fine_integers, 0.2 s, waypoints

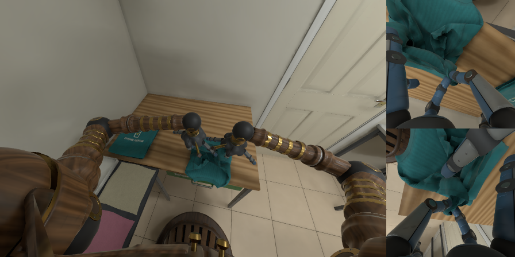R 546 -122 927, 27 0 -96, 90 -35 25, 3, tips 0 -8 178, 143 0 160, 0 14 180, -146 0 158. L 554 89 932, 27 0 -96, -90 35 -25, 0, tips 0 9 178, 142 0 161, 0 -11 178, -146 0 158. Base. Head 11 49. Camera 113 14 1595, 64 12 -76, 18 -98 0
54607,-12169,92659,24407,16877,3269,274,0,-849,17787,14340,5,15992,41,1385,17976,-14604,2,15750,55374,8854,93243,-16645,23896,-2244,44,0,868,17781,14186,-10,16127,6,-1136,17835,-14562,-5,15771,0,0,0,1845,8549

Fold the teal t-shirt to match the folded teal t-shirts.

51758,-12032,90095,24128,16689,3858,0,0,-94,17284,14729,5,15604,48,533,17524,-14598,2,15748,52370,8951,90392,-16764,24085,-2092,0,0,116,17347,14551,-10,15785,7,-265,17359,-14587,-5,15792,43,-6,0,1844,8549
